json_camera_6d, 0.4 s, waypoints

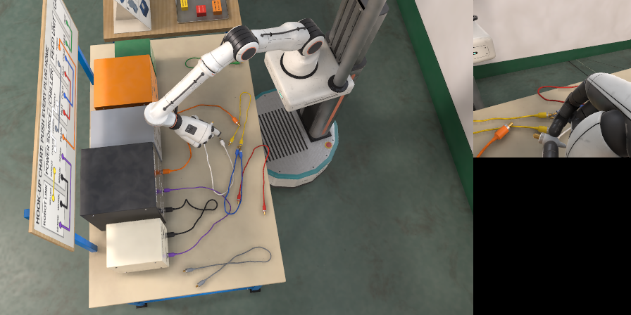R -115 -131 1739, 27 -8 96, 83 52 -19, 0, tips 24 51 155, 26 80 157, 9 64 89, -15 61 80, -31 59 72. Base. Camera 1683, 3 -38 -93
{"arm": {"position": [-0.115, -0.131, 1.739], "rotation": [0.487, -0.850, -0.204, 0.832, 0.522, -0.187], "gripper": 0.000, "thumb": [0.024, 0.051, 0.155], "index": [0.026, 0.080, 0.157], "middle": [0.009, 0.064, 0.089], "ring": [-0.015, 0.061, 0.080], "little": [-0.031, 0.059, 0.072]}, "base": [0.000, 0.000, 0.000]}

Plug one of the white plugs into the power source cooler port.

{"arm": {"position": [-0.126, -0.141, 1.738], "rotation": [0.769, -0.563, -0.302, 0.475, 0.821, -0.318], "gripper": 0.000, "thumb": [0.027, 0.071, 0.145], "index": [0.030, 0.062, 0.146], "middle": [0.009, 0.064, 0.089], "ring": [-0.015, 0.061, 0.080], "little": [-0.030, 0.059, 0.073]}, "base": [0.000, 0.000, 0.000]}
